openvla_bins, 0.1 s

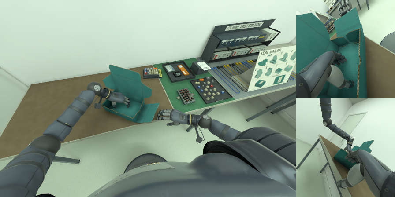R 94 139 605, -67 31 68, -71 -53 -46, 79, tips 15 0 125, 21 94 126, 4 94 125, -13 95 122, -28 94 108. L -186 58 700, 0 58 81, -99 12 -9, 70, tips 14 -5 125, 21 -89 126, 4 -90 126, -13 -89 121, -28 -92 108. Base. Head -15 54. Camera 1426, 0 -59 -81

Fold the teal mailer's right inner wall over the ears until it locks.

129 131 126 128 126 125 209 128 128 128 128 128 128 128 128 128 128 128 128 128 128 128 128 132 133 128 128 128 184 128 128 128 128 128 128 128 128 128 128 128 128 128 129 128 128 128 128 128 128
